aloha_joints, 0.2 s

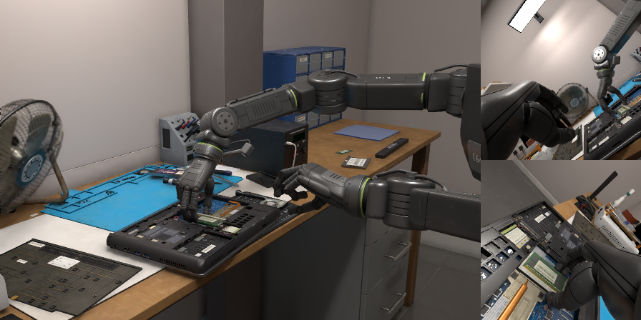R joints 89 32 -101 57 117 -47 -36, 672 -170 33, 0 0 -100, 63 77 0, 33, tips 12 17 104, 20 62 105, 5 62 105, -8 34 55, -18 33 50. L joints 81 57 -97 123 -23 -28 104, 539 62 146, 59 -49 -64, -49 42 -77, 23, tips 13 -22 105, 20 -57 106, 5 -57 105, -8 -34 55, -18 -33 50. Torso joints 565. Camera 730 846 450, -14 -95 -28, -99 14 0
[1.412, 0.996, -1.686, 2.152, -0.406, -0.488, 1.812, 0.28, 0.013, -0.022, 0.105, 0.020, -0.057, 0.106, 0.005, -0.057, 0.105, -0.008, -0.034, 0.055, -0.018, -0.033, 0.050, 1.552, 0.552, -1.768, 0.992, 2.038, -0.828, -0.626, 0.41, 0.012, 0.017, 0.104, 0.020, 0.062, 0.105, 0.005, 0.062, 0.105, -0.008, 0.034, 0.055, -0.018, 0.033, 0.050, 0.565]

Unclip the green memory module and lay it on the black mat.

[1.413, 0.995, -1.686, 2.151, -0.405, -0.488, 1.812, 0.29, 0.013, -0.022, 0.105, 0.020, -0.057, 0.106, 0.005, -0.056, 0.105, -0.008, -0.035, 0.055, -0.018, -0.033, 0.050, 1.548, 0.554, -1.769, 0.994, 2.037, -0.824, -0.627, 0.18, 0.017, 0.058, 0.085, 0.018, 0.041, 0.099, 0.004, 0.043, 0.097, -0.008, 0.034, 0.053, -0.018, 0.033, 0.048, 0.565]
